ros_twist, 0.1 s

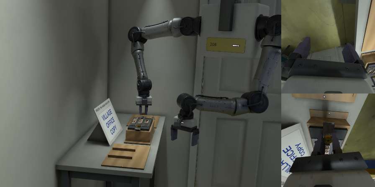R 122 -485 115, 0 -1 -100, -71 71 0, 22. L 449 -2 139, 0 0 -100, 0 -100 0, 94. Base. Camera 1644 666 612, -78 -60 -19, -62 79 3

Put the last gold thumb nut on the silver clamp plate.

right_twist: {linear: {x: 0.010, y: 0.003, z: -0.033}, angular: {x: 0.00, y: 0.00, z: 0.00}}
right_gripper: {position: 0.000}
left_twist: {linear: {x: 0.000, y: 0.000, z: 0.000}, angular: {x: 0.00, y: 0.00, z: 0.00}}
left_gripper: {position: 0.094}
cmd_vel: {linear: {x: 0.000, y: 0.000}, angular: {z: 0.00}}
